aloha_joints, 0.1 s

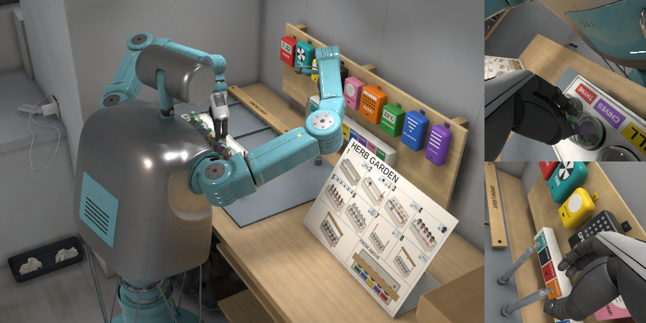R joints 124 26 -86 71 92 -71 17, 662 -108 258, 0 0 -100, 86 50 0, 45, tips 15 17 125, 23 77 125, 6 77 125. L joints 124 43 -93 122 126 -63 -38, 373 77 160, 3 5 -100, 37 93 6, 2, tips 16 -39 124, 25 -60 126, 6 -52 124. Torso joints 173. Base. Camera -689 -1196 1193, 56 61 -57, 74 -67 1
[2.158, 0.755, -1.620, 2.130, 2.205, -1.102, -0.659, 0.02, 0.016, -0.039, 0.124, 0.025, -0.060, 0.126, 0.006, -0.052, 0.124, 2.168, 0.457, -1.508, 1.236, 1.608, -1.244, 0.296, 0.47, 0.015, 0.017, 0.125, 0.023, 0.077, 0.125, 0.006, 0.077, 0.125, 0.173, 0.000, 0.000, 0.000]

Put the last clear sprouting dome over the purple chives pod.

[2.161, 0.757, -1.644, 2.144, 2.193, -1.078, -0.662, 0.00, 0.017, -0.045, 0.122, 0.022, -0.052, 0.123, 0.006, -0.054, 0.125, 2.173, 0.458, -1.506, 1.237, 1.609, -1.248, 0.298, 0.47, 0.015, 0.017, 0.125, 0.023, 0.077, 0.125, 0.006, 0.077, 0.125, 0.172, 0.000, 0.000, 0.000]
